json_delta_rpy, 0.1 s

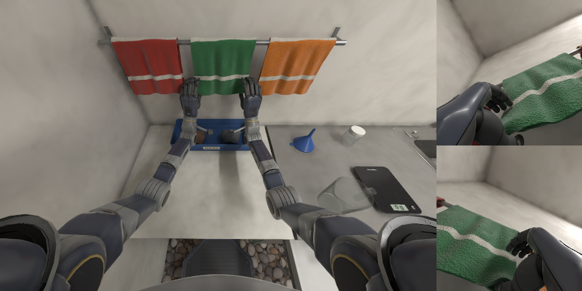R 698 -104 604, 91 24 33, -32 -8 94, 54, tips 15 12 124, 21 81 126, 4 81 125, -12 83 122, -27 83 109. L 711 87 595, 91 -24 33, 32 -9 -94, 54, tips 15 -12 125, 21 -80 125, 4 -81 125, -12 -83 122, -28 -82 109. Base. Head 0 52. Camera 110 0 943, 61 0 -79, 0 -100 0

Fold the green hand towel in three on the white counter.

{"right": {"position": {"x": -0.4, "y": 0.0, "z": -0.8}, "rotation": {"roll": 0.0, "pitch": 0.5, "yaw": 0.0}, "grip": 0.50, "thumb": {"thumb_x": 0.5, "thumb_y": 5.1, "thumb_z": -1.0}, "index": {"index_x": 0.0, "index_y": -2.1, "index_z": -0.6}, "middle": {"middle_x": 0.0, "middle_y": -1.4, "middle_z": -0.5}, "ring": {"ring_x": 0.0, "ring_y": -1.9, "ring_z": 0.0}, "little": {"little_x": 0.0, "little_y": -2.3, "little_z": 0.1}}, "left": {"position": {"x": -1.0, "y": -0.3, "z": -0.4}, "rotation": {"roll": 0.2, "pitch": 0.5, "yaw": 0.0}, "grip": 0.39, "thumb": {"thumb_x": 0.5, "thumb_y": -10.1, "thumb_z": -1.5}, "index": {"index_x": -0.5, "index_y": 5.8, "index_z": -0.5}, "middle": {"middle_x": 0.0, "middle_y": 2.4, "middle_z": -0.5}, "ring": {"ring_x": 0.0, "ring_y": 2.1, "ring_z": 0.0}, "little": {"little_x": 0.0, "little_y": 2.4, "little_z": 0.0}}}
